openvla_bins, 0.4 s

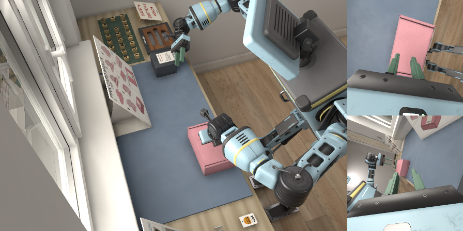R 29 -262 1694, -6 91 -42, -49 34 80, 34. L 146 97 1406, -8 29 95, 95 -28 17, 30. Base. Camera 1326, -4 -62 -79

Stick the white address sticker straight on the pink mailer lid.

132 61 187 95 224 128 79 128 128 128 128 128 128 69 128 128 128
